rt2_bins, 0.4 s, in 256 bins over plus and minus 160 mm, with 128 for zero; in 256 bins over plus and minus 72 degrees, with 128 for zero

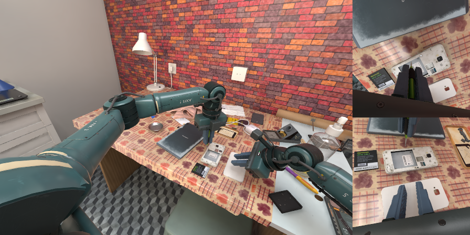R 548 89 46, 24 70 -68, 95 -2 31, 18. L 560 214 72, 0 -1 -100, 80 -61 1, 11. Base. Head 35 30. Camera 103 52 455, 71 49 -51, 57 -82 0

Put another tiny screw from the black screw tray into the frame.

0 121 100 130 105 123 145 212 139 128 127 128 128 209 254 128 128 128 128 128
